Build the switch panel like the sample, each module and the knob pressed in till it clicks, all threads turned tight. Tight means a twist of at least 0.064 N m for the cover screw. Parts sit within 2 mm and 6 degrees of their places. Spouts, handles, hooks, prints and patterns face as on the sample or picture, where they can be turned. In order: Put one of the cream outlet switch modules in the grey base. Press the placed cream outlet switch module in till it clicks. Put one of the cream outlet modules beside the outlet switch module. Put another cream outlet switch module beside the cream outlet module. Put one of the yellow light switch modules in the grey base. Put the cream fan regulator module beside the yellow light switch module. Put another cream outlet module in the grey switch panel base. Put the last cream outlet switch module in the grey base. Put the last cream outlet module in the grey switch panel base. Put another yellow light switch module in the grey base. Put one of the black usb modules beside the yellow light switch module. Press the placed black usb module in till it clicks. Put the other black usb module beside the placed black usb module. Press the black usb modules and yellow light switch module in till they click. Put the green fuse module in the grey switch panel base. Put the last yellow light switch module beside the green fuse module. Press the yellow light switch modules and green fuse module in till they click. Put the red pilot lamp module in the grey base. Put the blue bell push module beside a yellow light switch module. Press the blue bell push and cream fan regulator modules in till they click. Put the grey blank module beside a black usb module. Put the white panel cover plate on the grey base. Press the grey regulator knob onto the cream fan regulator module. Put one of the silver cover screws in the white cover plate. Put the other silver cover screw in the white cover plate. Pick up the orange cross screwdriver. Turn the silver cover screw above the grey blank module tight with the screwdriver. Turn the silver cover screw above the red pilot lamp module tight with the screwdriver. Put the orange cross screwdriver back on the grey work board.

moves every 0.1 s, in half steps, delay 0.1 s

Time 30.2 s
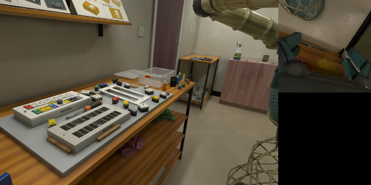C520 R595528340500600500459500409112e574462461

R503500499 B508501579
B509501580
B509501579
B508501578
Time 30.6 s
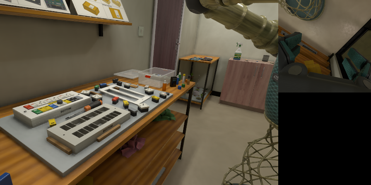C520 R607528319500600500482500402112e559462433

B508501575
B508501572
B507501567
B506501560
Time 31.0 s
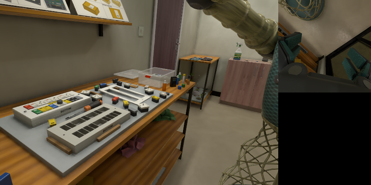C520 R623528304500600500505500400112e550461403

B505501553
R499500502 B505501546
B504500538
B503500529
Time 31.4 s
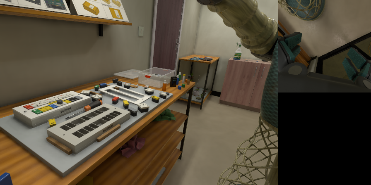C520 R636528296500600500521500402112e548461380

B502500520
B501500511
R497498501
hold
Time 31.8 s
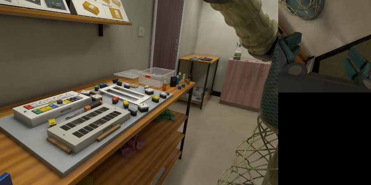C520 R640528294500600500526500403112e549462372

hold
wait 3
R499500502500500500460
R495500509500498500460
R489500520500498500460
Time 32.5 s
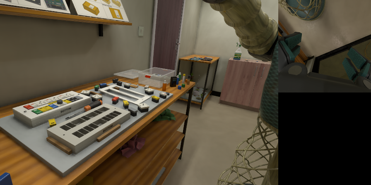C520 R640528294500600500525500403112e548462372

R481500538500496500460
R471498555500494500476
R460498573500494500500
R452500585500494500500
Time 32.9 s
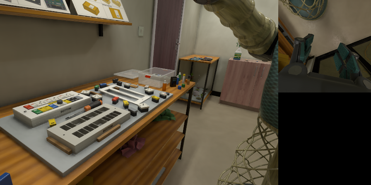C520 R636528302500600500529500404056e543462379

R451500589500492500500
R453500589502492501500
R453500589503494499500e460514592
R453500589503494499500e460518598
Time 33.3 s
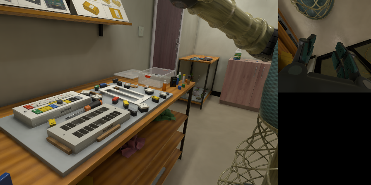C520 R625528321500600499534499406055e533462399

R450500591502494501500e465516604
R450500591502494501500e470516608
R453500589502494501500e472518613
R453498589502494501500e480516616
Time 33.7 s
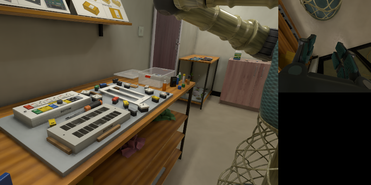C520 R615528340500600499538499408055e525467422

R452500591502494501500e487518620
R452500591502494501500e491524626
R451500589503492499500
R451498581503494499500
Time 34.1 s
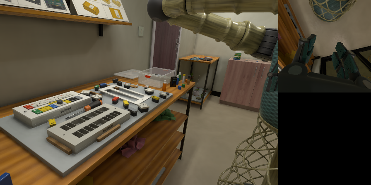C520 R604528360500600499542499409055e521471449

R471498549
R490498516502498501500
hold
hold
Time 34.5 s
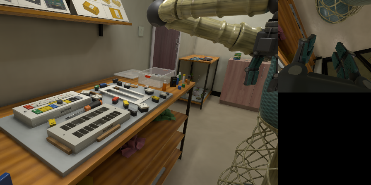C520 R597528372500600499545499411055e522474467

hold
R490502503
R475502504
R453504514500498500500e504526550
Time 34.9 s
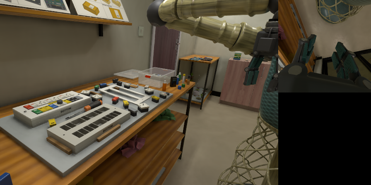C520 R596528372500600500545500411055e523475467

R435506524500494500500e508536568
R428506530500494500500
R432506532500496500500
R436506533501496503500
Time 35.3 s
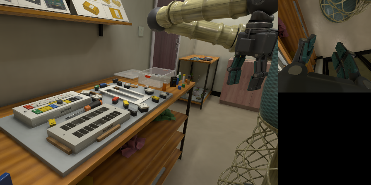C520 R584529376501600500548500412055e524481481

R438506538501494503500
R442506541500494500500e525530570
R443506544500496500500
R446508547501496503500
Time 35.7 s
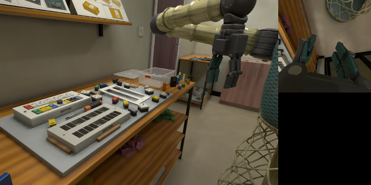C520 R570530384501600500552500414055e530487497

R452508549501494503500
R455508552500494500500
R457508557500496500500e541522571
R460508562499496502500e546524571
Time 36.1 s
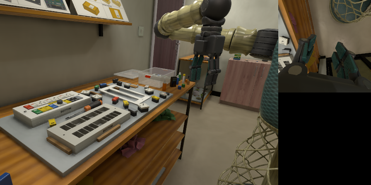C520 R558532395501600500555500417055e537490513

R461508565501494503500
R465508566502494501500
R470508570
R473508573500496500500
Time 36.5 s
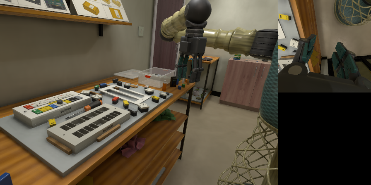C520 R550534409500600500558500419055e548494529

R475510578500494500500e567516565
R477510581502494501500e570520568
R480510582501494503500
R484510585
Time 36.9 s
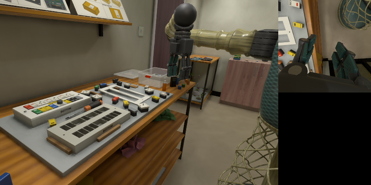C520 R544536427501600500561499421055e563498544

R488510591502496501500
R489510594500494500500
R492510597500494500500
R496510600502496501500
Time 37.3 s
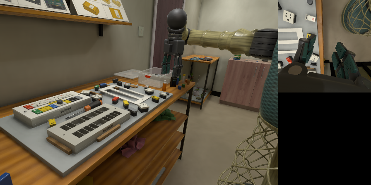C520 R540539446500600500564500424055e583499558

R499510601502496501500
R502510594502496501500
R503508584502496501500
R503504558
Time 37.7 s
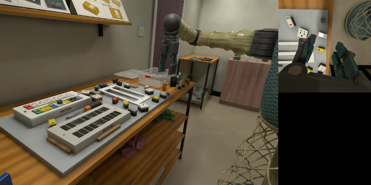C520 R540541468500600500567500426055e605500568

R501502534
R499500515
hold
R501500498
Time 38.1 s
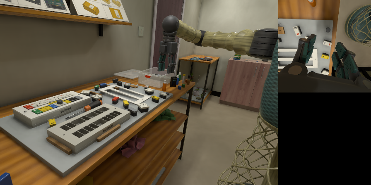C520 R540542478500600500568500427055e614501571

R501500498
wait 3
R499498496
hold
hold
